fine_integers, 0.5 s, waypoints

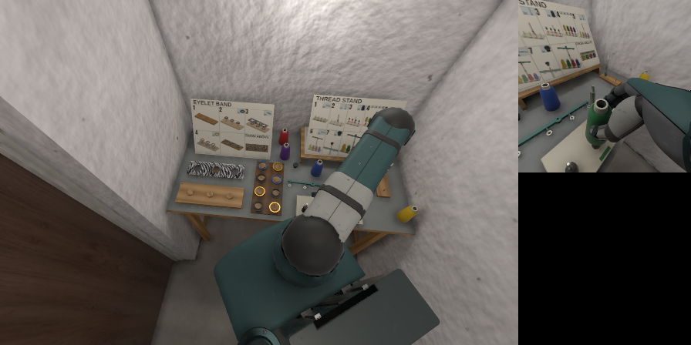R 240 -304 163, 54 -11 -83, -19 -98 0, 39, tips 15 20 124, 21 73 125, 4 74 125. Base. Camera 1 143 1073, 46 -23 -86, -44 -90 0
24025,-30366,16279,29388,-2877,8864,3902,1523,1957,12410,2092,7329,12508,393,7388,12496,0,0,0

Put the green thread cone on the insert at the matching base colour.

23967,-30292,10732,29379,-2910,8823,2444,1655,3504,12105,2111,6279,12315,414,6860,12373,4,0,5
